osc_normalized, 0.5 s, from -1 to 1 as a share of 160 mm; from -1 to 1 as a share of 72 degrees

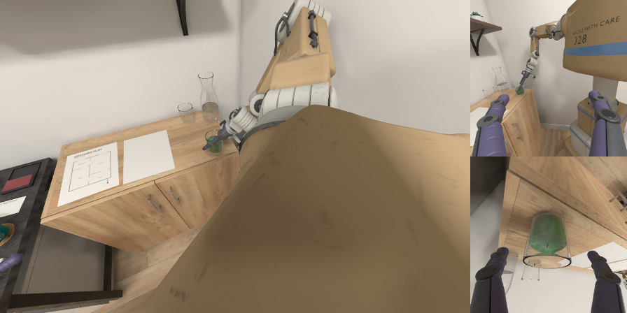R 309 -532 82, 61 -18 -77, 29 96 0, 126, tips 0 -75 146, 0 73 147. L 349 70 272, -51 -86 -7, -85 52 -9, 126, tips 0 75 146, 0 -74 147. Camera 45 -73 604, 22 -59 -78, -94 -35 0

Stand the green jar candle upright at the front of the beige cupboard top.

[-0.260, 0.080, 0.455, 0.023, 0.085, 0.000, -1.00, 0.000, 0.008, 0.003, 0.000, 0.000, 0.000, -0.001, 0.002, 0.000, 0.000, 0.000, 0.000, -1.00, 0.000, 0.000, 0.000, 0.000, 0.000, 0.000]
